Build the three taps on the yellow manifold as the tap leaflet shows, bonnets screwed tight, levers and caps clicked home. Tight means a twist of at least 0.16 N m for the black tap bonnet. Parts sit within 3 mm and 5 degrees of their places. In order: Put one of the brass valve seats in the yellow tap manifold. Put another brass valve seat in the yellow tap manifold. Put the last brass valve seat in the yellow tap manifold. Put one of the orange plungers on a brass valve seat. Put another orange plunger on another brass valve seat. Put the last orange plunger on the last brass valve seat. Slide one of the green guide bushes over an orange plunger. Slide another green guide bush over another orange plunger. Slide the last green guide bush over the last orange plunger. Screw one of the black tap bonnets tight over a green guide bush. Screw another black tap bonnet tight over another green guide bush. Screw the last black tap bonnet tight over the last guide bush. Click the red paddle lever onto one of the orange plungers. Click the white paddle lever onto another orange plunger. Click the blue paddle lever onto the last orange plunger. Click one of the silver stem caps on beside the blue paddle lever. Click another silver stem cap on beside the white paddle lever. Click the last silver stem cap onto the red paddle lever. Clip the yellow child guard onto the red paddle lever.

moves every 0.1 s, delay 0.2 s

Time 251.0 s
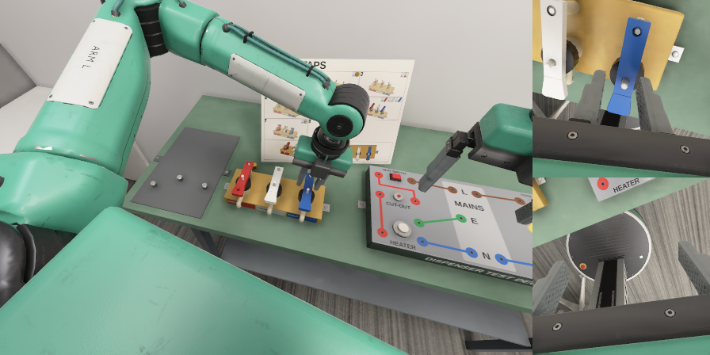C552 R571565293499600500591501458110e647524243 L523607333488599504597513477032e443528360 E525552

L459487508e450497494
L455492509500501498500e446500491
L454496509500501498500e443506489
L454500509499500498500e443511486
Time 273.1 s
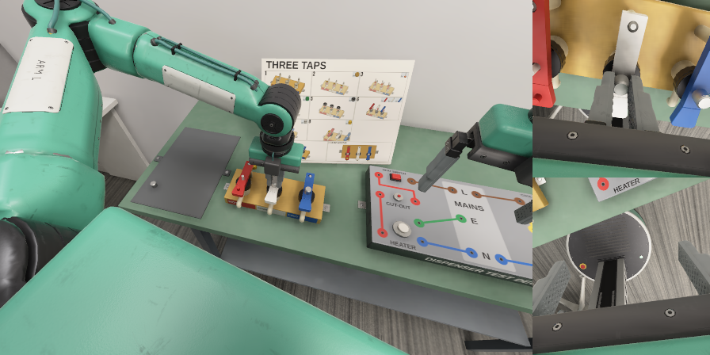C552 R571566293499600500591501458110e647524243 L504614337500600500597500476014e417535358 E525552

L499498499500500500510
hold
hold
hold
L500496499
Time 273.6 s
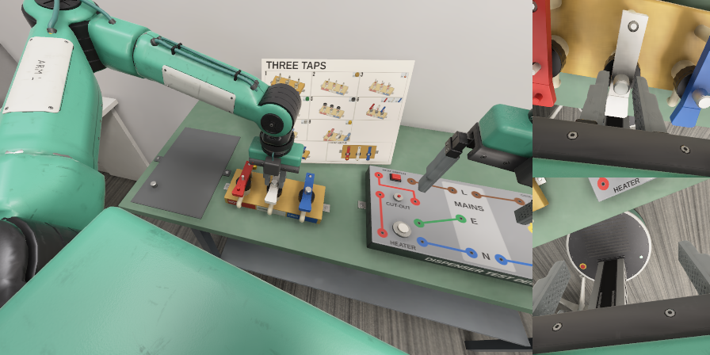C552 R571566293499600500591501458110e647524244 L504614337500600500597500476024e417535358 E525552

L500490499e501492498
L497486499
L492486500
L484488501
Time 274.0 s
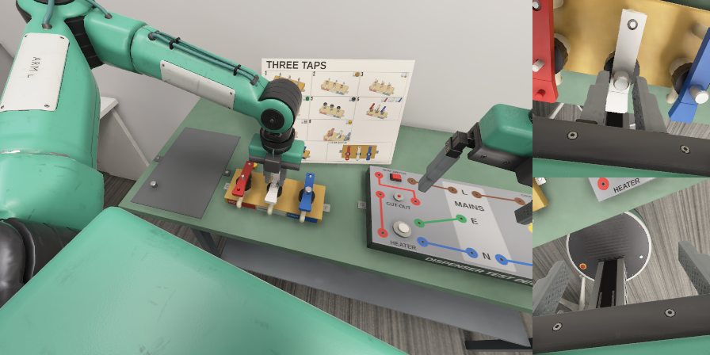C552 R571565293499600500591501458110e647524243 L504610337500600500597500476024e416532357 E525552

L474491503
L464495505
L455498506
L451501507e447512474
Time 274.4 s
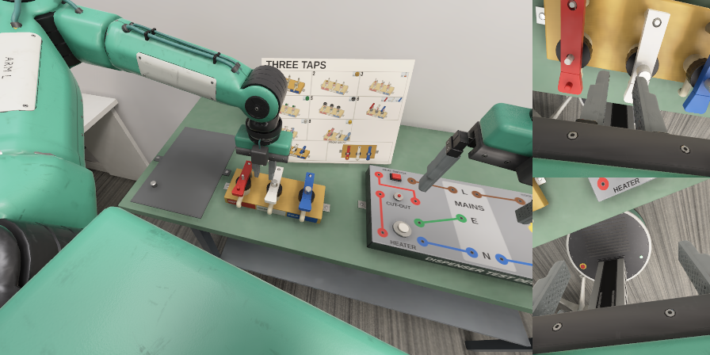C552 R571565293499600500591501458110e647524243 L494606338500600500597500476024e403533352 E525552

L450504507e447515470
L450508506e448517466
L450511506
L450513507
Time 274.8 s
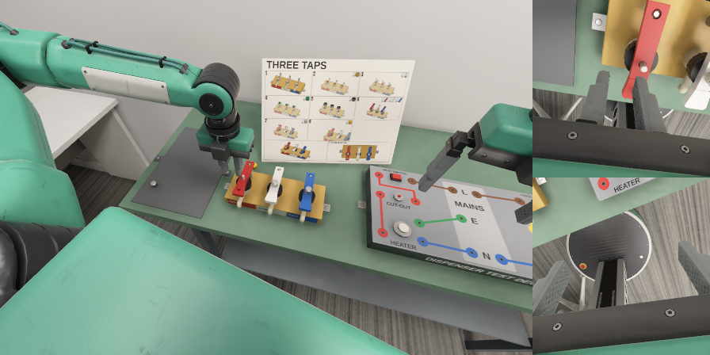C552 R571565293499600500591501458110e647524244 L473608341500600500597500476024e380540339 E525552

L450514507
L451516507500500500500
L451518507
L451518507
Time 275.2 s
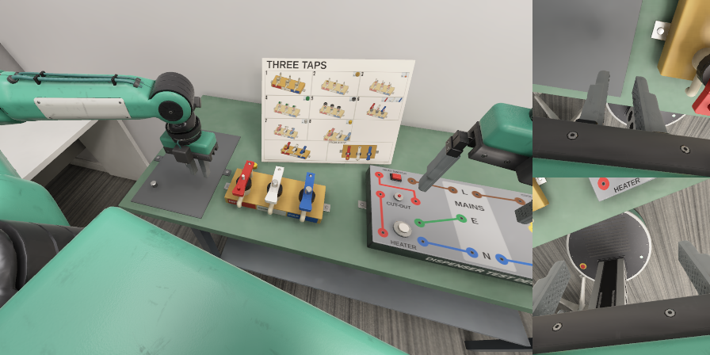C552 R571565293499600500591501458110e648524244 L451614345500600500597499476024e362551319 E525552

L451517507
L452516506
L454515506e485515459
L461513505e490512468
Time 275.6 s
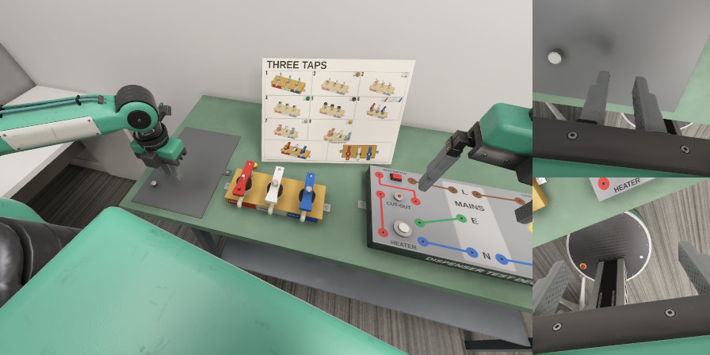C552 R571565294499600500591501458110e648524244 L429622348500600499597500476024e351559299 E525552

L471511504501500500500e495509478
L481508503
L490504501
L497501500
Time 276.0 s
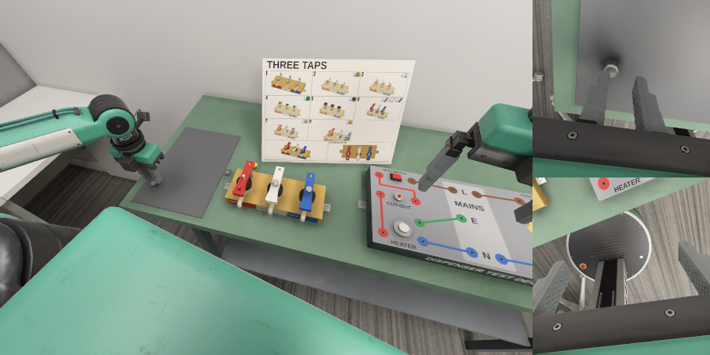C552 R571565294499600500591501458110e648524244 L416628350501600500597499476024e348564287 E525552

L500500499
hold
hold
hold
hold
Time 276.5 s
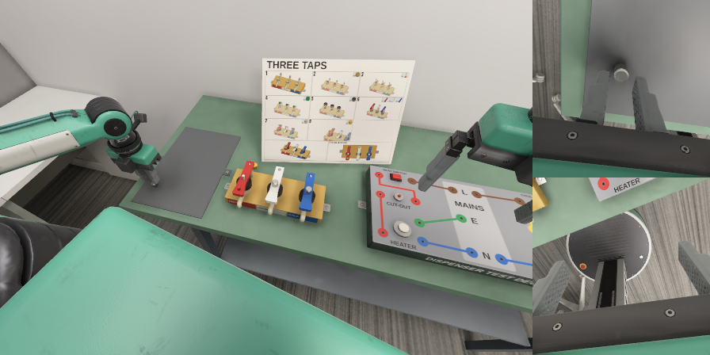C552 R571565294499600500591501458110e648524244 L415628350500600500597500476024e348564286 E525552

hold
L501498499
hold
hold
L501499498
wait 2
L500503500
L500508500
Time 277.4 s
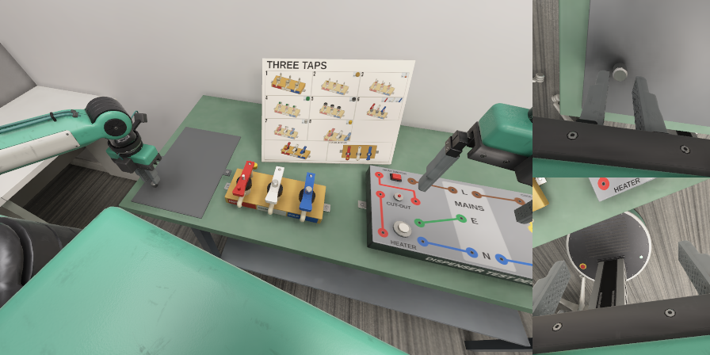C552 R571565294499600500591501458110e648524244 L415628350500600500597500476024e348564287 E525552

L500510499
L501510499
L501508499
L500505499
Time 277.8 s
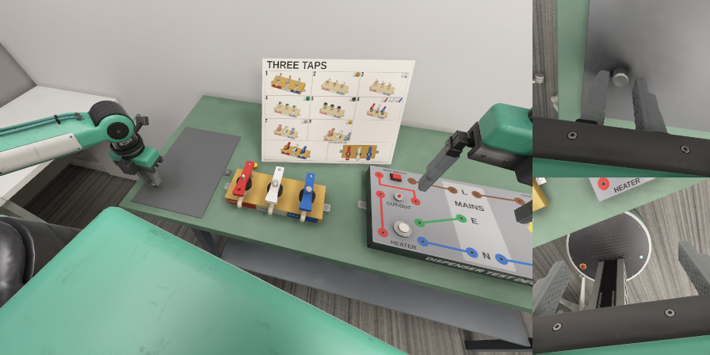C552 R571565294499600500591501458110e648524244 L415632350500600500597500476024e348563288 E525552

hold
hold
L501499499500500500483
hold
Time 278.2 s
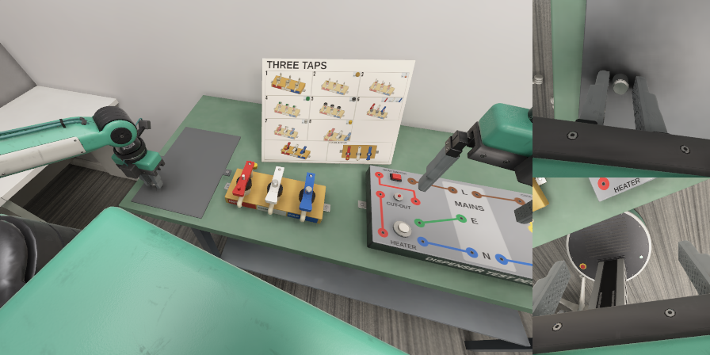C552 R571565294499600500591501458110e648524244 L415634350500600500597500476024e348563288 E525552

hold
hold
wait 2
L504495498
L510490497
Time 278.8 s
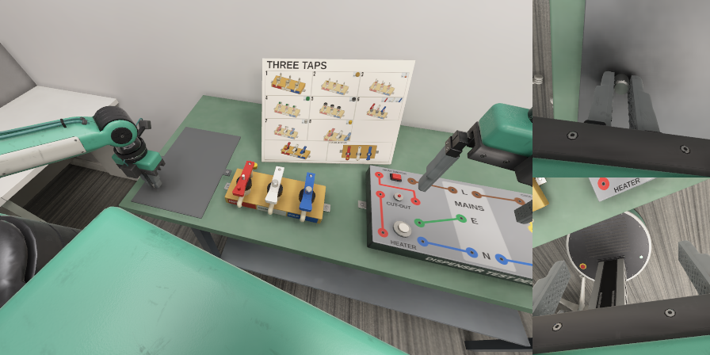C552 R571565294499600500591501458110e648524244 L415634351500600500597500476015e348563288 E525552

L520485496
L530481495
L538478494
L544477493
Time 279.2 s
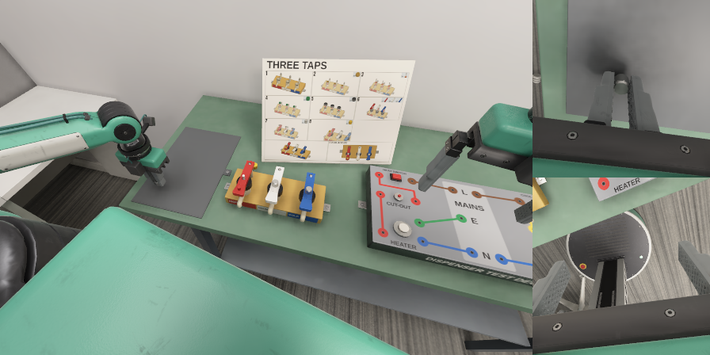C552 R571565294499600500591501458110e648524244 L423629350500600500597500476015e350561294 E525552

L547476493
L547476493
L547476492e528479547
L548477492500500500500e533474548
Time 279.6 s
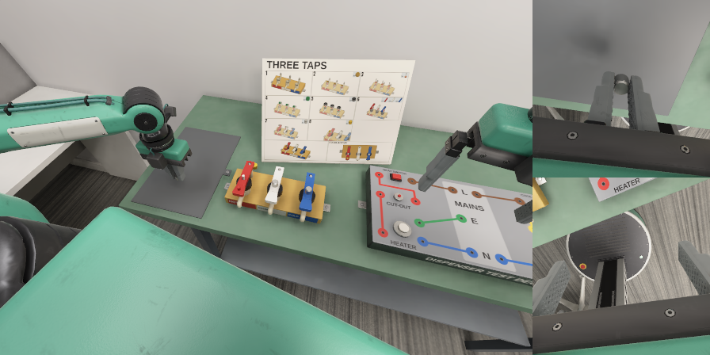C552 R571565294499600500591501458110e648524244 L442619347500600500597500476015e357555312 E525552

L548479493
L547482493
L546486493
L545490493e546479537
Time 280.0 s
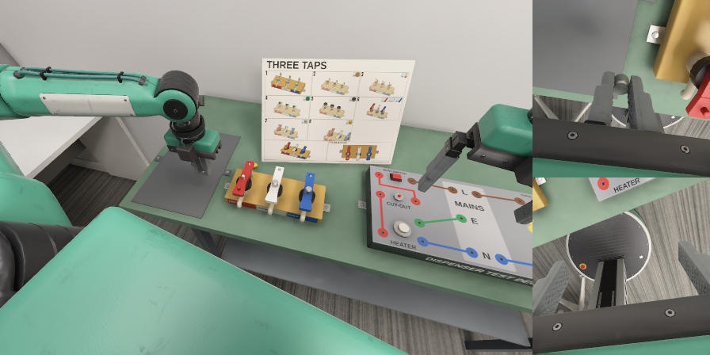C552 R571566294499600500591501458110e647524244 L463610344500600500597500476015e372544332 E525552

L541494493e543481531
L534498494
L523501496
L513502497
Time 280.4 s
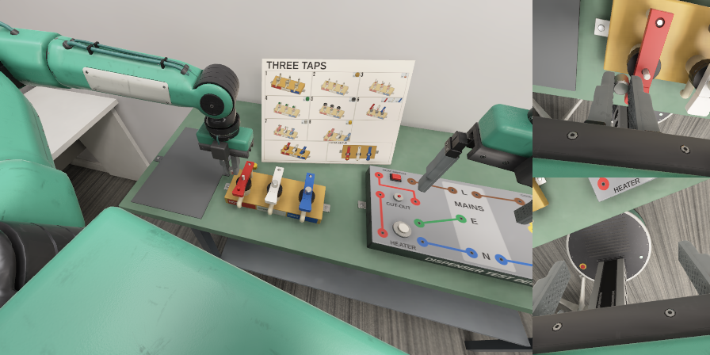C552 R571566293499600500591501458110e647524244 L480608342500600500597500476015e389536345 E525552

L506501498
hold
hold
hold
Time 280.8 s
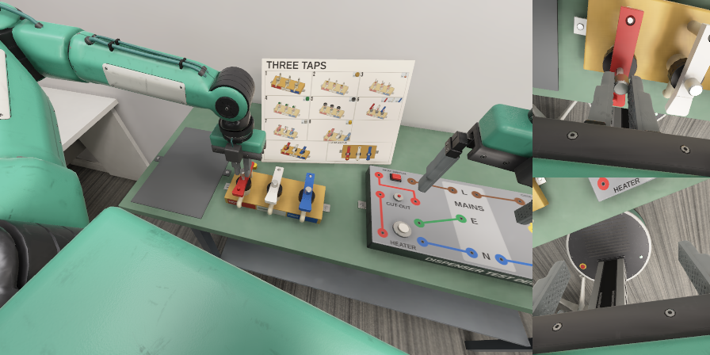C552 R571566293499600500591501458110e647524244 L484609342501600500597500476015e393536347 E525552

hold
hold
L499499500
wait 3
L499500499
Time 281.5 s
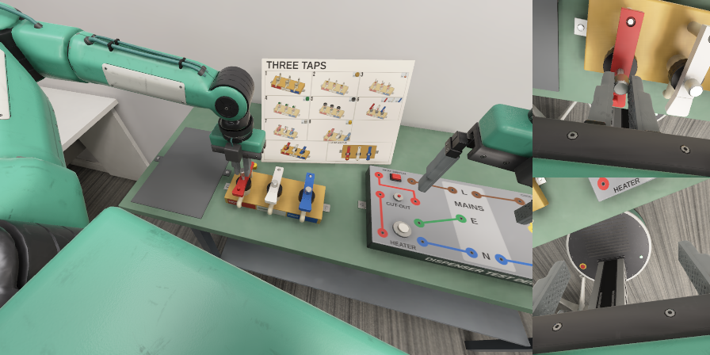C552 R571566293499600500591501458110e647524244 L484609342500600500597500476015e393536347 E525552

L499502499
L499503499
L499504499
L500505499
L500505499
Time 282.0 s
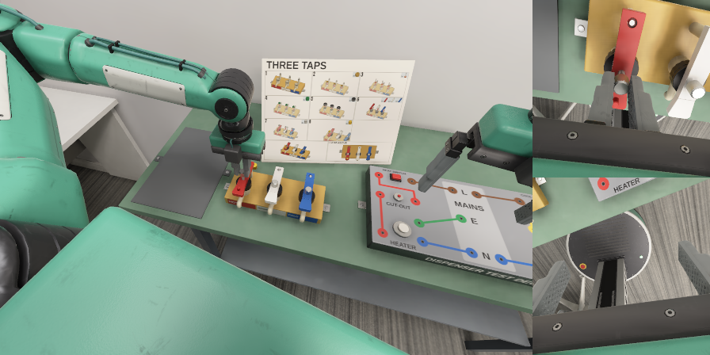C552 R571566293499600500591501458110e647524244 L484610342501600500597500476015e393537347 E525552

L500506499
L500506499
L500503499
hold
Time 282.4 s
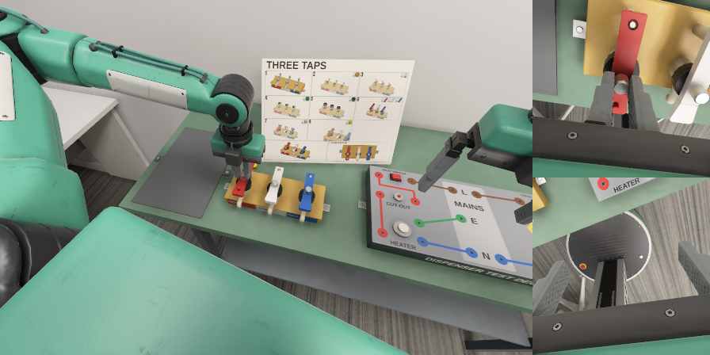C552 R571566293499600500591501458110e647524243 L484613342500600500597500476015e393538348 E525552

hold
L500503499
L500507499
L500508499
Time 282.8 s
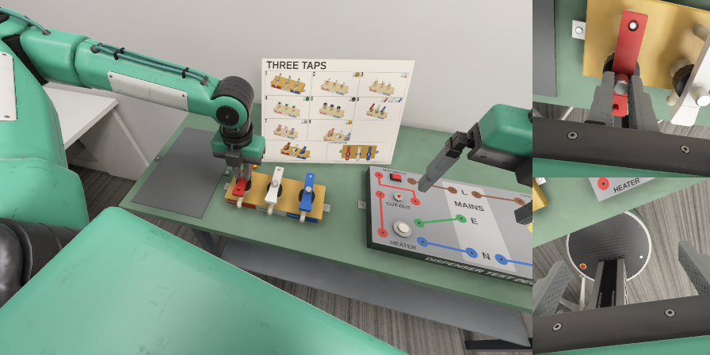C552 R571566293499600500591501458110e647524244 L484614342500600500597500476015e393538348 E525552

L499510499
L499511499
hold
L499512499
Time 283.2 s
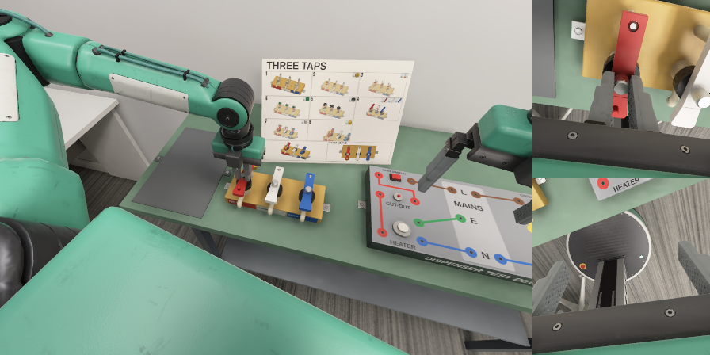C552 R571566294499600501591501458110e647525244 L484614343501600501597500476015e393539349 E525552

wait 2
L499509499
L499505499
L499502499
L500499499
L500498499
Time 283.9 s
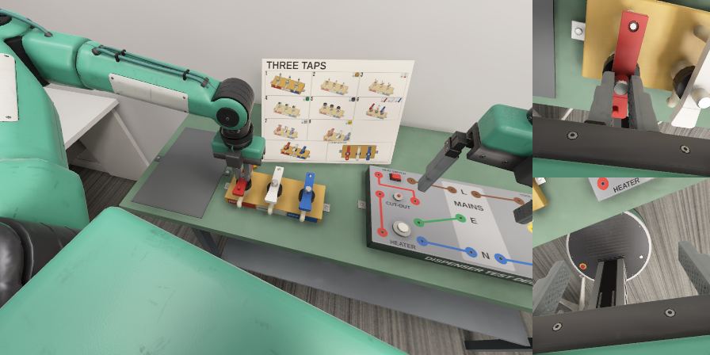C552 R571566294499600500591501458110e647524244 L484614342501600500597500476015e393539348 E525552

hold
hold
L499498498500500500510
L499498498500500501509
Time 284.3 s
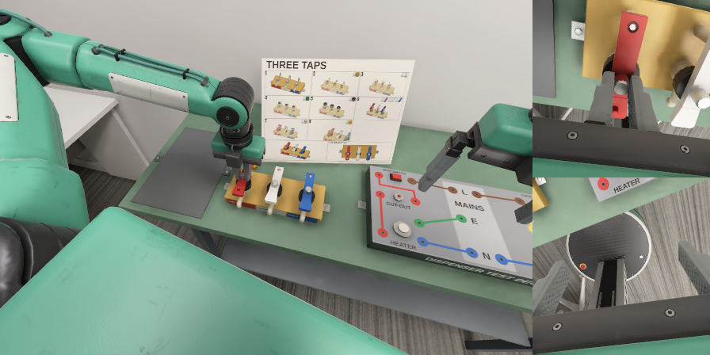C552 R571565293499600500591501458110e647524243 L484614342501600500597500476015e393538348 E525552

hold
L500500499500500500500
L500495500e500494499
L500485501
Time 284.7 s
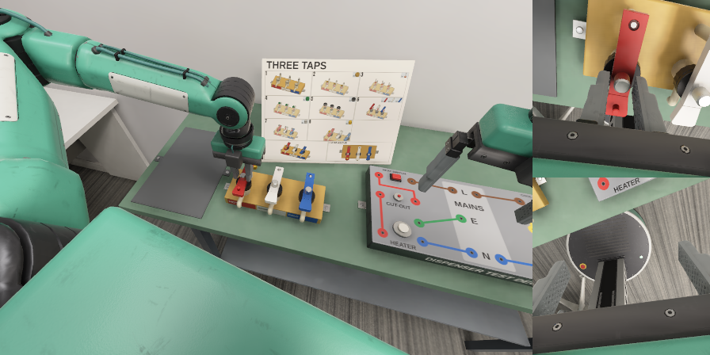C552 R571566293499600500591501458110e647524244 L484614342500600500597500476024e393538348 E525552

L501480506500500500504
L502485513
L504493524
L506501534
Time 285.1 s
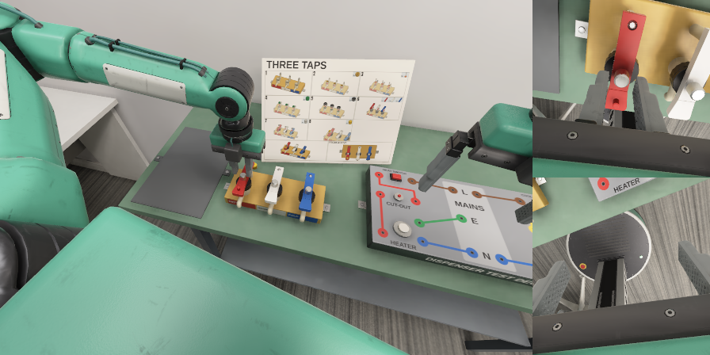C552 R571565293499600500591501458110e647524244 L484608344500600500597500476028e393535347 E525552

L506509540
L506516541e511505508
L505524536e513507509
L504530528e513511509
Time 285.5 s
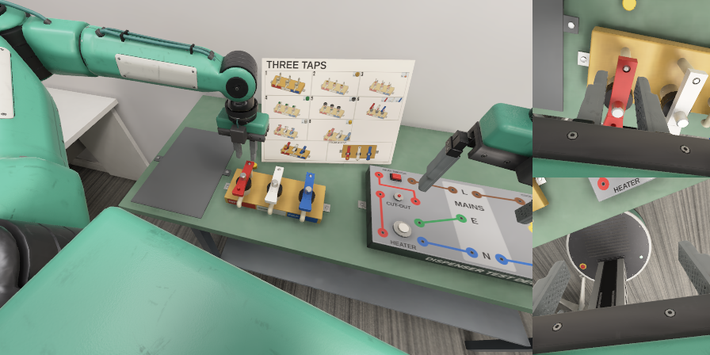C552 R571565293499600500591501458110e647524243 L486610359500600499597500476028e396537349 E525552

L503533518e511513508
L501532509e508512506
L500526502
L500517499
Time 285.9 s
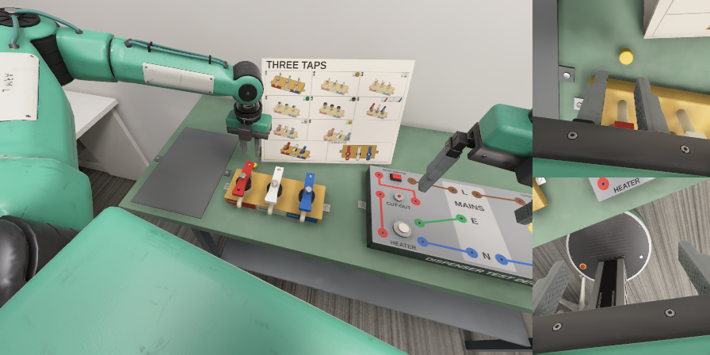C552 R571565293499600500591501458110e647524243 L488623370500600499597500476028e401542352 E525552

L500509499
L500503499
hold
hold
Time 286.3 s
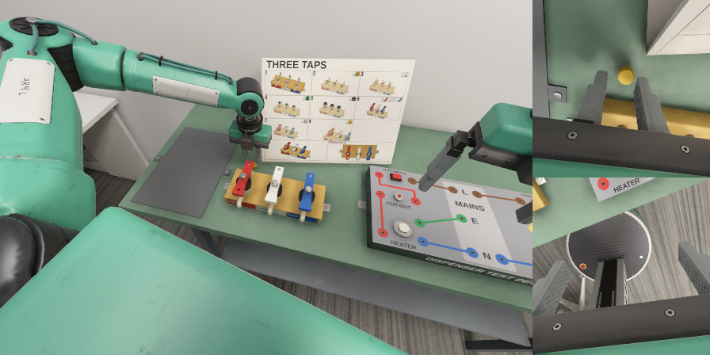C552 R571565293499600500591501458110e647524243 L488630371500600500597500476028e402544353 E525552

hold
L501504498
L503508497
L503511497
L502510498
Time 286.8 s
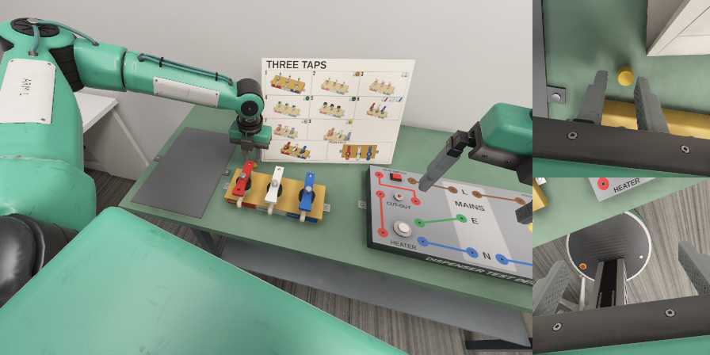C552 R571565293499600500591501458110e647524243 L488631370500600500597500476028e403544354 E525552

L501508499
L500505499
hold
hold
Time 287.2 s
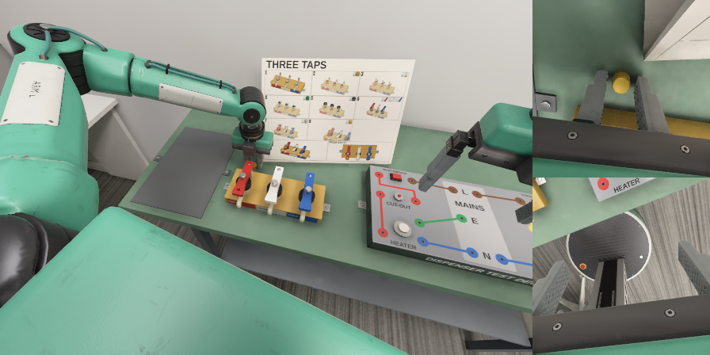C552 R571565293499600500591501458110e647524243 L489635370500600500597500476028e404546354 E525552

L500499499500500500481
hold
hold
hold
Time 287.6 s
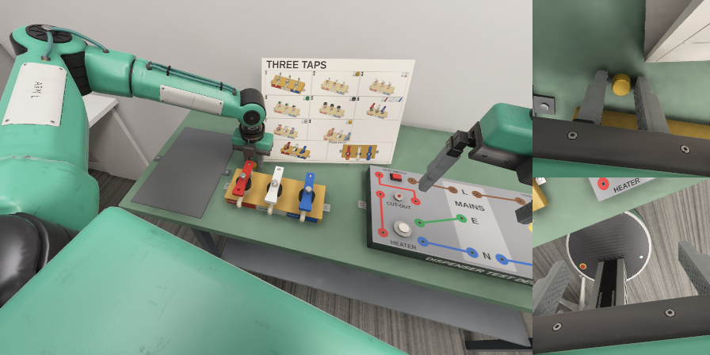C552 R571565293499600500591501458110e647524243 L489636370500600500597500476017e404546355 E525552

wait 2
L500490499
L500480499
L499471499
L499465498500501500500e495484496
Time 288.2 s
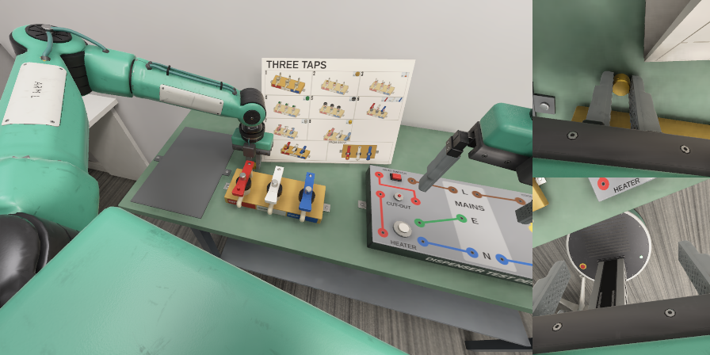C552 R571565293499600500591501458110e647524243 L489633370500600500597500476017e403545354 E525552

L499462494500506500500e494481495
L498461489500512500500
L497465481500523500500
L494470472500535500500
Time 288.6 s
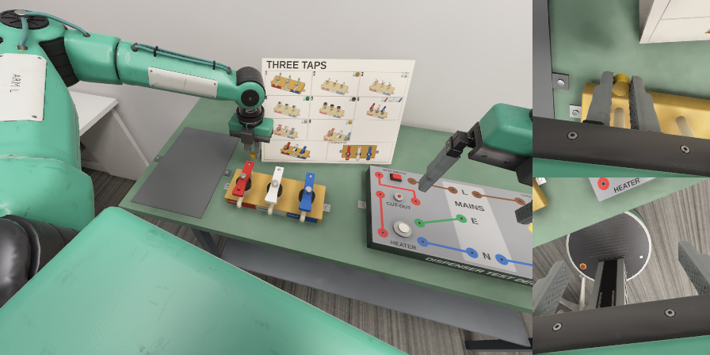C552 R571565293499600500591501458110e647524243 L489619368500600500595500470017e400538351 E525552

L492478463500544500500e490494493
L491486457500550500500e490495493
L491493455500552500500e492497494
L491499456500552501500
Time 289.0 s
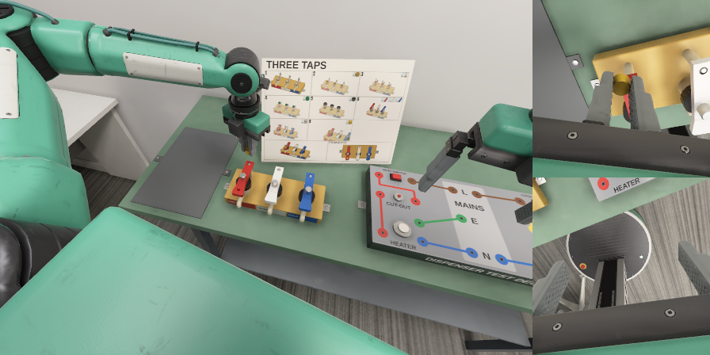C552 R571566293499600500591501458110e647524243 L486607356500600500566500425017e394536348 E525552

L492504461500547501500
L493508467500540501500
L495509477499529500500
L497507486499517500500
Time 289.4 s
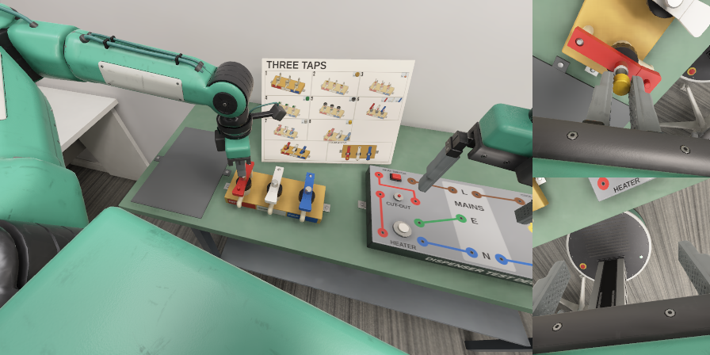C552 R571565293499600500591501458110e647524244 L483608338500600501499501400017e392537347 E525552

L499504493500508500500
hold
hold
hold
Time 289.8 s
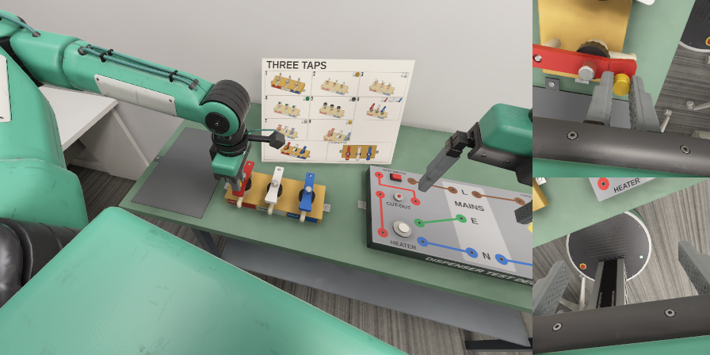C552 R571565293499600500591501458110e647524244 L482610333500600501475501403017e392538347 E525552

L499500499
L500501499
L500502499
L500503499e502498501
L500503499
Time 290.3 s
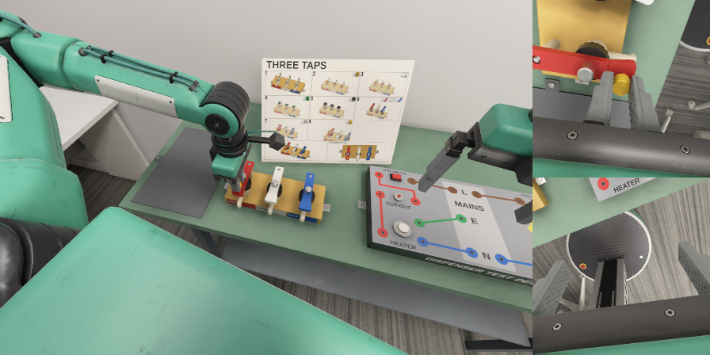C552 R571565293499600500591501458110e647524244 L482611333500600501476501403017e392539347 E525552

L500503499
L500503499
L500503499
L500502499
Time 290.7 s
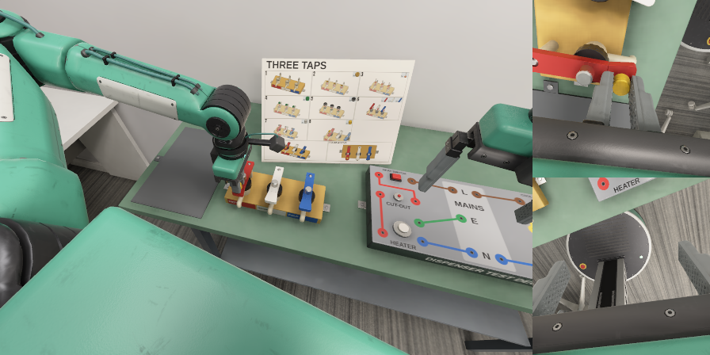C552 R571565293499600500591501458110e647524244 L482613333500600501476501403017e392539348 E525552

hold
hold
hold
L500503499
L500507499
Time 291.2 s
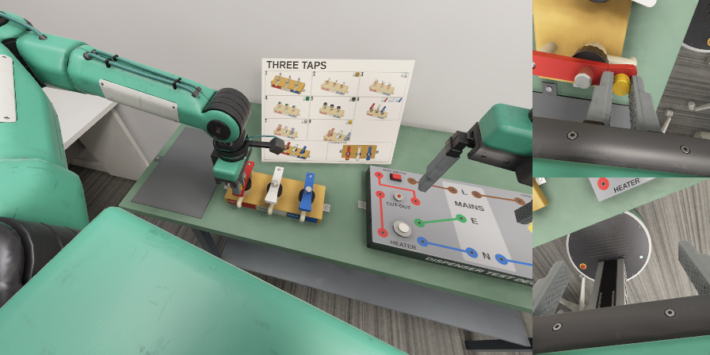C552 R571565293499600500591501458110e647524244 L482613333500600501476501403017e393539348 E525552

L500508499
L500510500
L500511500
hold
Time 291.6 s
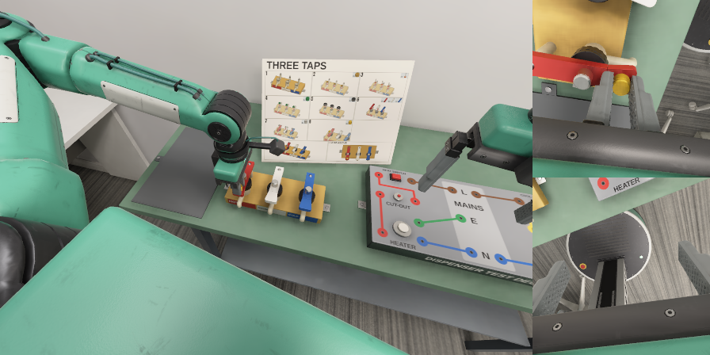C552 R571566294499600501591501458110e647524244 L482614334500600501476501403017e393540349 E525552

L500511500
hold
hold
hold
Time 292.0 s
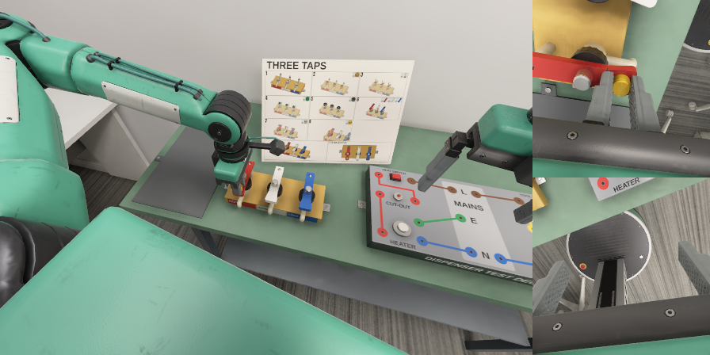C552 R571566294499600500591501458110e647525244 L482615334500600501476501403017e393540349 E525552

L500507500
L500504500
L500501500
L500499499
L500498499
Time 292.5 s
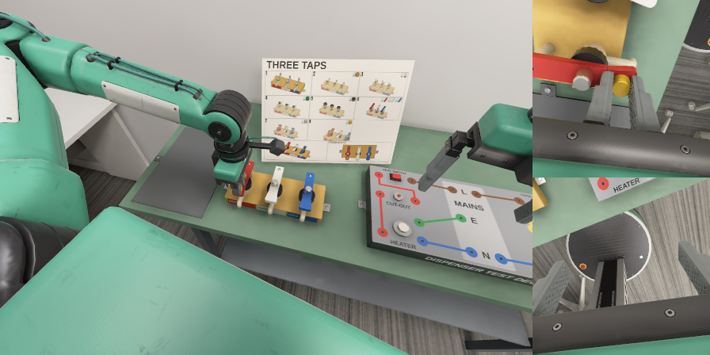C552 R571565294499600500591501458110e647524244 L482614333500600500476500403017e393540348 E525552

hold
hold
L500499499
hold
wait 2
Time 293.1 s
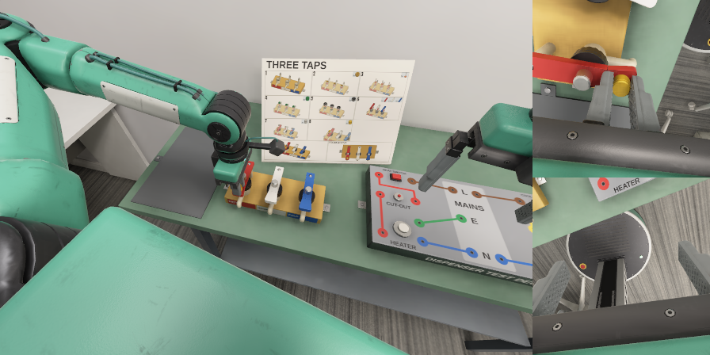C552 R571565293499600500591501458110e647524244 L482614333500600501476501403017e393540348 E525552

L500499499500500500510
L500499499500500500509
hold
hold
L500497499
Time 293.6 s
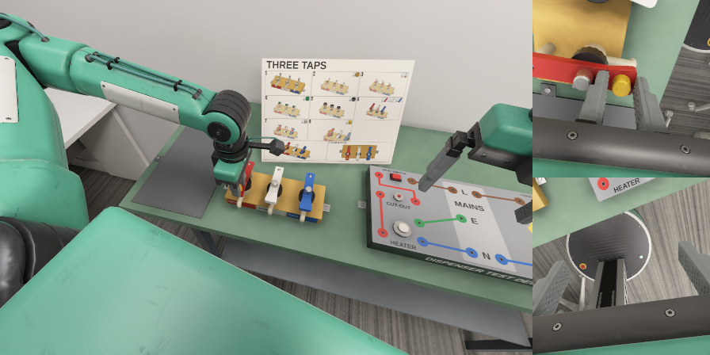C552 R571565293499600500591501458110e647524244 L482614333500600501476501403026e393540348 E525552

L500491499
L500484499500498500500
L502479498500493500500
L506477497500485500534
L512477496500473500500
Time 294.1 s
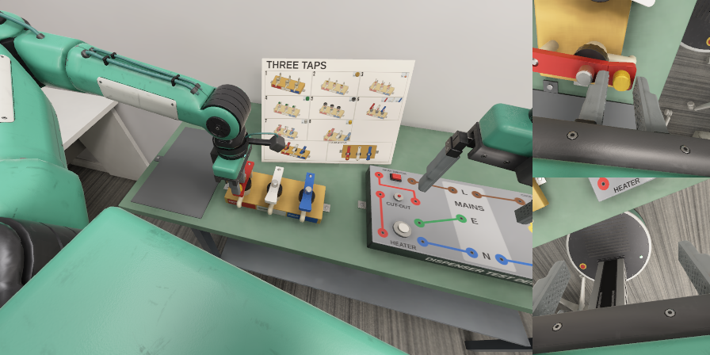C552 R571565293499600500591501458110e647524244 L482610333500600501478500402026e392537347 E525552

L518477495500462500500e520481507
L522477494500454500500e525478508
L524478493500450500500e527477507
L524479493500448500500e528478506
